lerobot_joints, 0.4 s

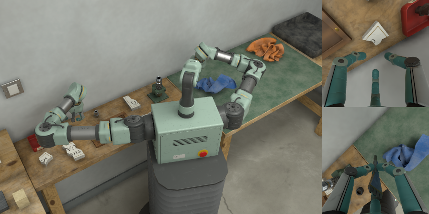R joints 87 42 -75 110 -148 110 -11, 572 -190 177, 46 2 -89, -67 -65 -36, 7, tips 0 -11 146, 10 6 146, -10 6 146. L joints 77 88 -78 122 -143 101 117, 398 514 107, 28 25 -93, -42 90 12, 50, tips 0 33 146, 29 -16 146, -28 -16 146. Torso joints 359. Base. Camera -965 295 1478, 69 -13 -71, -18 -98 0
{"right_j1.pos": 86.9, "right_j2.pos": 41.8, "right_j3.pos": -75.1, "right_j4.pos": 110.3, "right_j5.pos": -148.3, "right_j6.pos": 110.1, "right_j7.pos": -11.0, "right_grip.pos": 5, "right_thumb_x.pos": 0.0, "right_thumb_y.pos": -11.0, "right_thumb_z.pos": 145.9, "right_index_x.pos": 9.9, "right_index_y.pos": 5.8, "right_index_z.pos": 145.9, "right_middle_x.pos": -9.9, "right_middle_y.pos": 5.8, "right_middle_z.pos": 145.8, "left_j1.pos": 77.1, "left_j2.pos": 88.5, "left_j3.pos": -78.0, "left_j4.pos": 121.7, "left_j5.pos": -143.5, "left_j6.pos": 101.1, "left_j7.pos": 116.9, "left_grip.pos": 35, "left_thumb_x.pos": 0.0, "left_thumb_y.pos": 33.0, "left_thumb_z.pos": 146.2, "left_index_x.pos": 28.8, "left_index_y.pos": -16.2, "left_index_z.pos": 146.2, "left_middle_x.pos": -28.2, "left_middle_y.pos": -15.9, "left_middle_z.pos": 146.2, "t1.pos": 359.5, "forward.pos": 0.0, "left.pos": 0.0, "turn_left.pos": 0.0}

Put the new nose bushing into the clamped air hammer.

{"right_j1.pos": 86.7, "right_j2.pos": 41.8, "right_j3.pos": -75.1, "right_j4.pos": 110.6, "right_j5.pos": -148.5, "right_j6.pos": 110.0, "right_j7.pos": -10.8, "right_grip.pos": 0, "right_thumb_x.pos": 0.0, "right_thumb_y.pos": 0.9, "right_thumb_z.pos": 139.8, "right_index_x.pos": -4.3, "right_index_y.pos": -2.8, "right_index_z.pos": 136.9, "right_middle_x.pos": 4.7, "right_middle_y.pos": -3.1, "right_middle_z.pos": 136.3, "left_j1.pos": 82.6, "left_j2.pos": 72.7, "left_j3.pos": -81.4, "left_j4.pos": 115.4, "left_j5.pos": -135.7, "left_j6.pos": 107.8, "left_j7.pos": 121.9, "left_grip.pos": 35, "left_thumb_x.pos": 0.0, "left_thumb_y.pos": 33.1, "left_thumb_z.pos": 146.2, "left_index_x.pos": 28.9, "left_index_y.pos": -16.3, "left_index_z.pos": 146.2, "left_middle_x.pos": -28.3, "left_middle_y.pos": -16.0, "left_middle_z.pos": 146.2, "t1.pos": 361.6, "forward.pos": 0.0, "left.pos": 0.1, "turn_left.pos": 0.0}
